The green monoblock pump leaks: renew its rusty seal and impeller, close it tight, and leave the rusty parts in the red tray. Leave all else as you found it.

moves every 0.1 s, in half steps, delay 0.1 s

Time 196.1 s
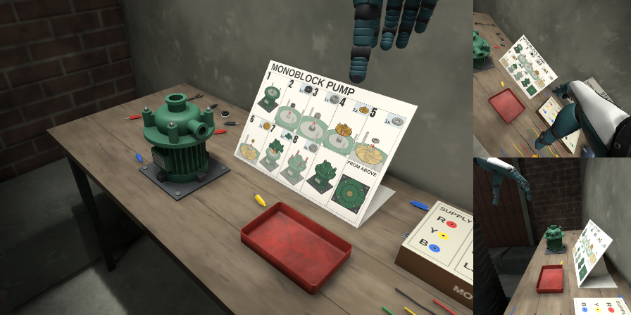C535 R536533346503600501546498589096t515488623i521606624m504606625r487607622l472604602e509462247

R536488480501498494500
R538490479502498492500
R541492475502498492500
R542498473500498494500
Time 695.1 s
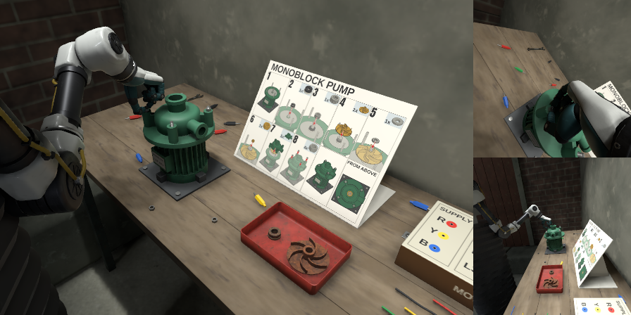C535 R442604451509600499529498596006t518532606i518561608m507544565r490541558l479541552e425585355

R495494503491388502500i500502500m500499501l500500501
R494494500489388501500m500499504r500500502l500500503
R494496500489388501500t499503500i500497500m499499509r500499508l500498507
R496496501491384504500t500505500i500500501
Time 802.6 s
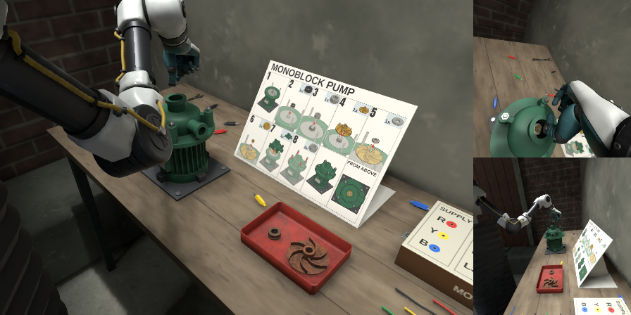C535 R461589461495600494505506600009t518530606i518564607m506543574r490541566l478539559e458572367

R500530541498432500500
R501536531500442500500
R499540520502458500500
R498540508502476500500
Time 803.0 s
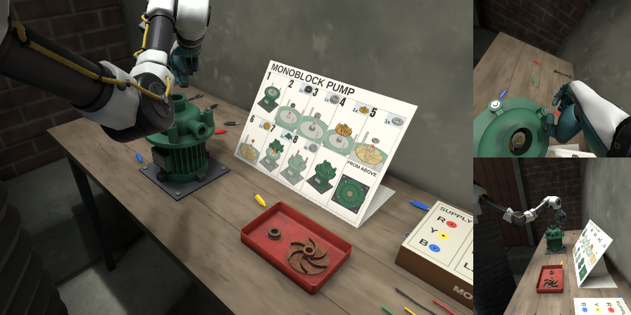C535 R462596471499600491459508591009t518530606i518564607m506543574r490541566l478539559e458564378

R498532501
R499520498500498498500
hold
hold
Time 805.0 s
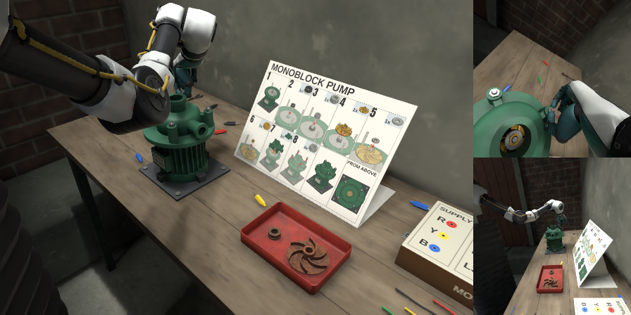C535 R461604472500600491449508586002t518534606i519558608m506543573r490541565l479539559e456563380

Rm500500497r500500497l501500497
R499496498500506500500t502517491i504483490m500500497r500500497
R499498498500516500500m500500497r500500497l500501498
R499498498500524498500m500500497r500500497l500500498
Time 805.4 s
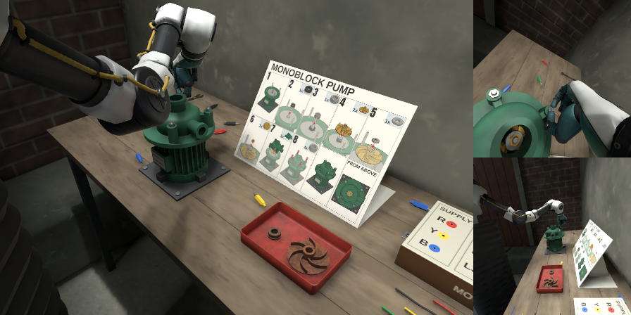C535 R461603472500600491452508587001t518534606i518558608m506544569r490540561l479539555e456563380

R501498496501532496500i504483489m500500497l500500498
R501498496501538496500t503517490m500500497r500501497l500501498
R501498496501538496500
R499500496500532498500m500501497l500501499
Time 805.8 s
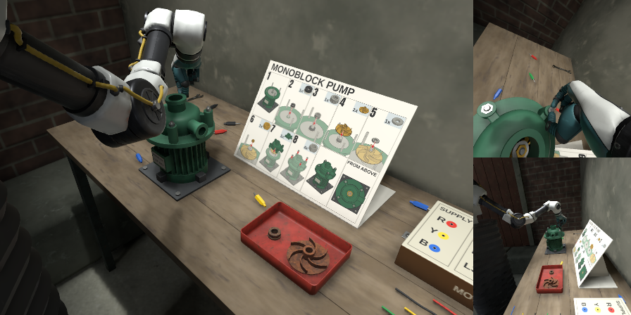C535 R462603472500600492473508596002t516534607i518558608m506544565r490541558l479540552e454567377

R499500498500522498500r499501499l500501499
R499500498499516498500
R499500498499514498500
R499500498500514498500r500501499
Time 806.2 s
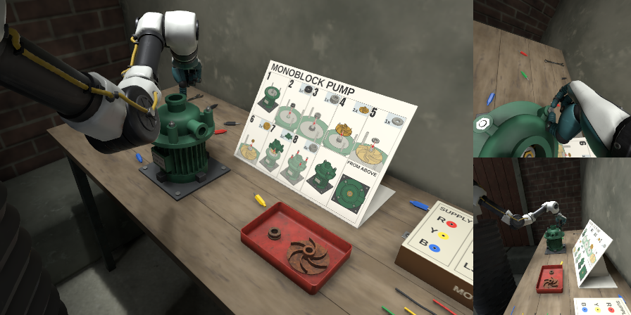C535 R462603472500600492489508599002t516534607i518558608m506545563r490542557l478541551e452569376

R499500496500514498500
R497500495500520498500
R497500495499528498500
R497500497499528498500
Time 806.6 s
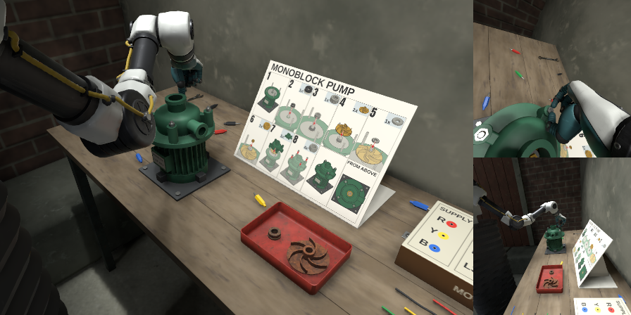C535 R462603472500600492502508600002t515534607i518558608m506545563r490543556l478541551e450570375

R497500497499522498500
R497500497500516498500
R497500497500512500500t506518489
R497500497500512500500
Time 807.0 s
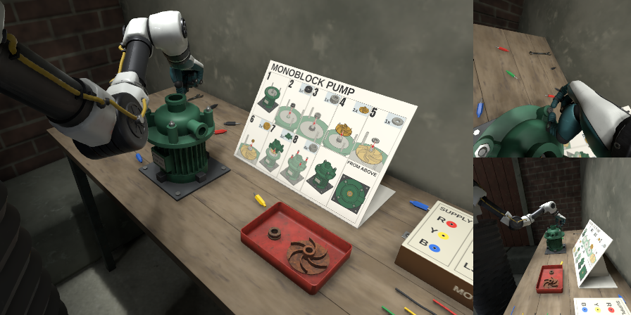C535 R462603472500600492517508598002t515534607i518557608m506545563r490543556l478541551e447571375

R495500497499512498500
R495500497499518498500
R492500498500528498500
R492500498500536498500
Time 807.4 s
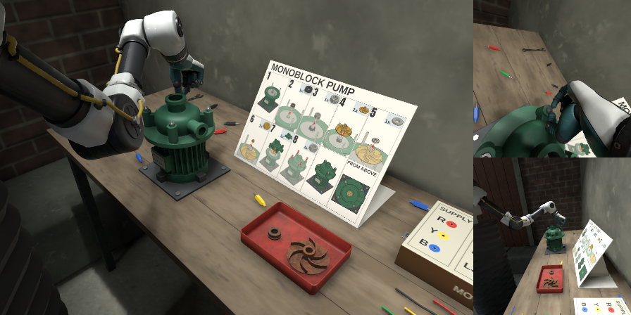C535 R463603471500600492529508595002t516534607i518557608m506545563r490543556l478541551e445572375

R492500498499538498500i503485490
R492500498499538496500
R492500498499538496500
R492500498500532498500
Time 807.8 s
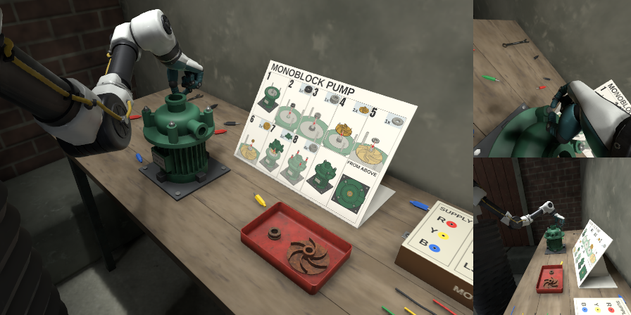C535 R463603471500600492554507584001t515534607i519556608m506545563r490543556l478541551e439572377

R492500498500522498500
R492500498500514500500t507518488
R492500500498512500500
R492500500498514500500
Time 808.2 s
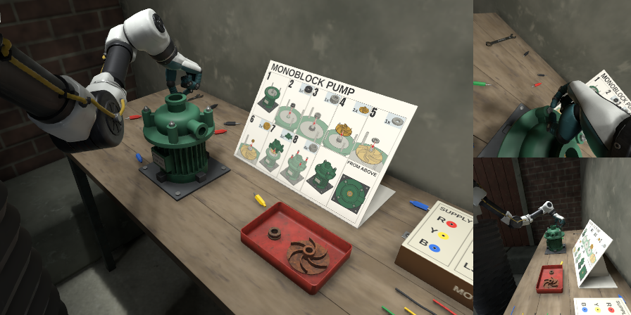C535 R463603471500600492566506575001t514534607i520557608m506545563r490543556l478541551e436571378

R492500500500514498500
R492500500500512498500
R492500500500512500500t509518488i502485491
R492500500500512500500
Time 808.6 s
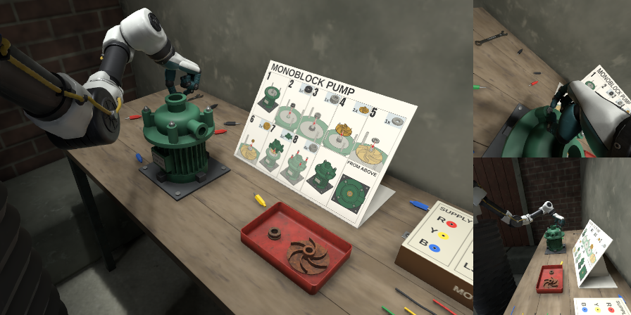C535 R463603471501600492573505568001t514534607i520557608m506545563r490543556l478541551e434570380

R492500500500512500500
R491500502500514500500
R491500502500514500500
R491500504500518500500
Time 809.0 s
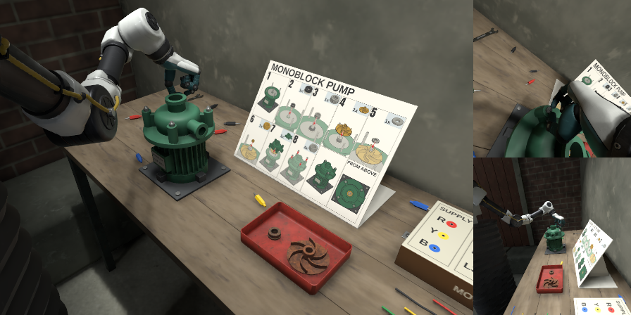C535 R463603470500600492579505561001t515535607i519557608m506545563r490543556l478541551e433569381

R491500504499528498500
R491500504499536498500
R490498508500538498500i503487492
R491498510500528498500
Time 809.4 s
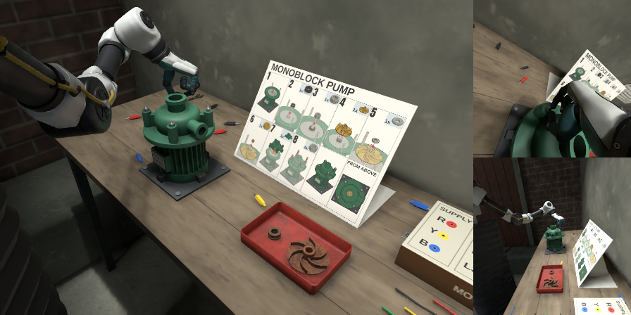C535 R463603469500600491591504542000t516535606i519555608m506545563r490543556l478541551e430567384

R491498510500512498500
hold
hold
R498498501500500500500
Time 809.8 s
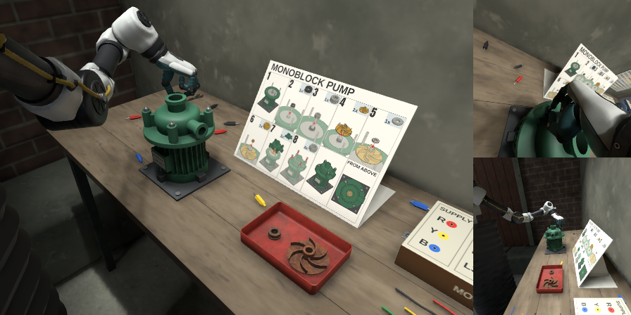C535 R463603469501600491594502534000t515536606i519555607m506545563r490543556l478541551e429565386

hold
hold
R496498507
Rt506514492i502491495
Rt503505497i501496498
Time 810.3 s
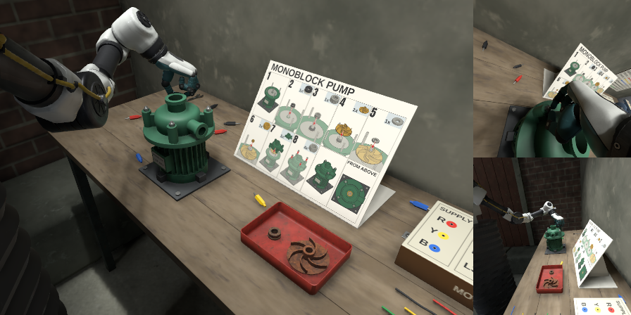C535 R463603469501600491594502534000t517536605i519555607m506545563r490543556l478541551e429565385

Rt500499500i500501500
Rt500497500i499503500
Rt500495500i499505500
Rt501492500i498510500m500499505r500498503l501498502
Rt502492501i499508500m500499506r500498506l500498505
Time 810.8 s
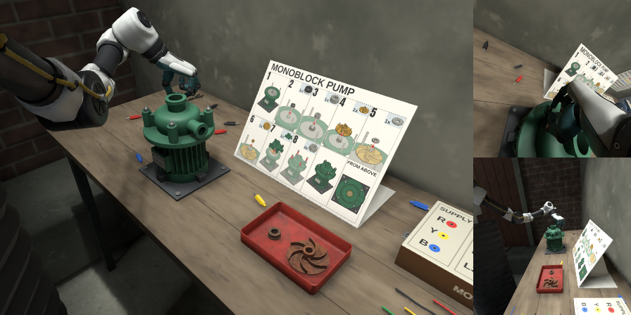C535 R463604470501600491594502534003t516532606i518558607m506545563r490543556l478541551e429565386

Rt501496501m500500507r500498506l500498505
R497492497t501501500m500500506r500500502
R496476501m500500505r500500502l501500502
R493454504501500502500t500499500i500503500r500500502l501500502
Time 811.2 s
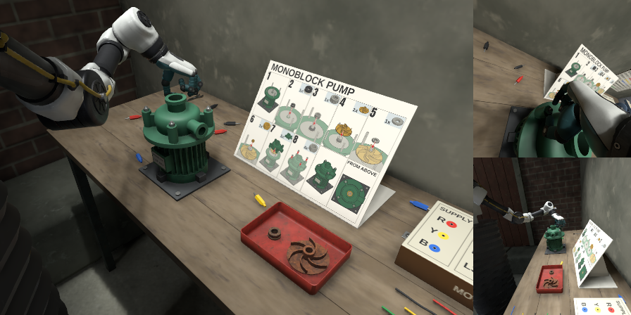C535 R462603470501600491594503534013t517526606i517565607m506544571r490540562l478539556e429565386

R493434504
R492424498500496500500t499495500i499505500r500500502l500500502
R476414488500482498500t499497500r500500502
R454412478500468500500t499496500i499504500
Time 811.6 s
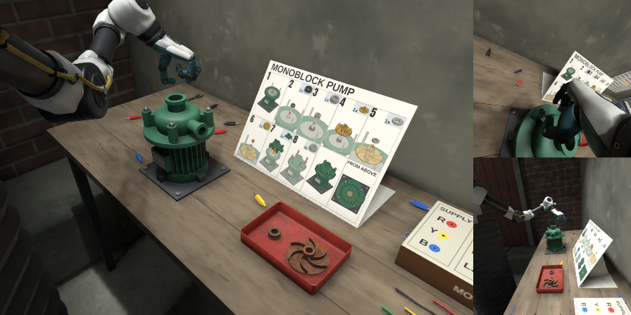C535 R461591471500600492594503535016t517525606i517569608m506544574r490540564l479539558e429562388

R441410473502462500500t500497500i500503500
R435408470504462501500t500496500i500504500
R434414467504464501500t499496500i499504500
R430418466506464501500t499496501i499504500m500500501
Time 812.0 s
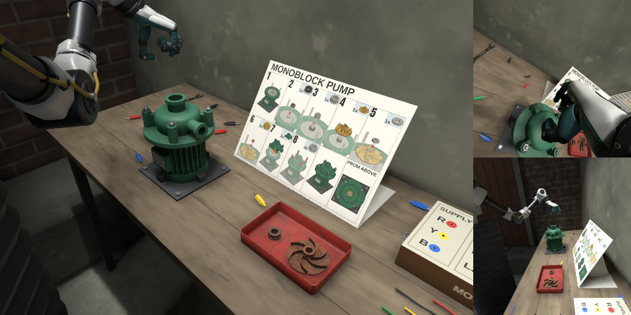C535 R450573466502600494582502557023t517520606i517574608m506544574r490540566l479539559e423565386

R425426463505464503500t499495502i499504501
R423436460505466503500t499496502i499504503
R433458465505470503500t499493508i499507508
R447480472503476503500
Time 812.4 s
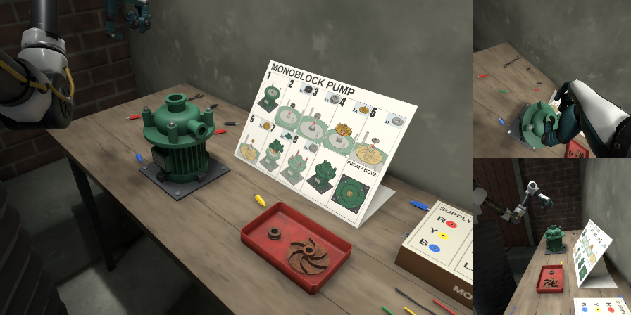C535 R435558459501600499564500577032t515515608i516579609m506544575r490540566l479539559e413565385

R471494485
R489496493500496500500
hold
hold
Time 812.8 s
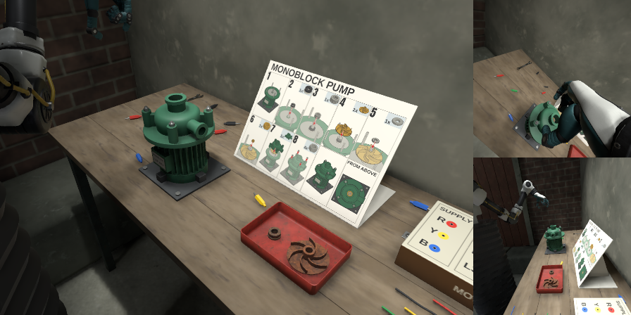C535 R428555455500600501555499583040t515509615i515585616m506544575r490540566l479539559e407565382

hold
hold
hold
hold
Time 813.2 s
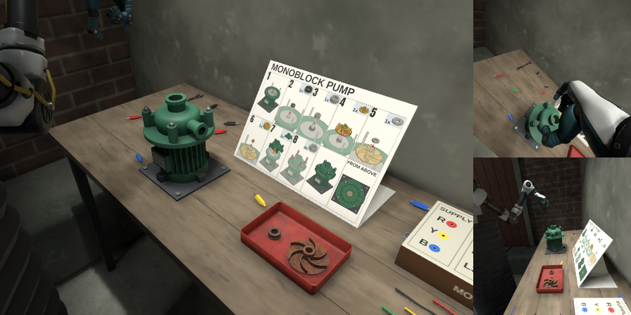C535 R428556455500600500555500583040t515509615i515585616m506544575r490540566l479539559e407565382

hold
hold
hold
hold
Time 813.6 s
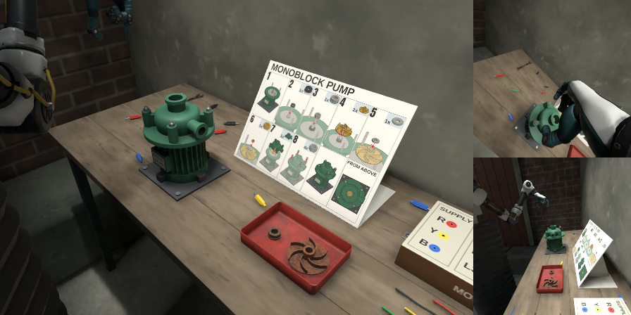C535 R428556455500600500555500583040t515509615i515585616m506544575r490540566l479539559e407565382

done
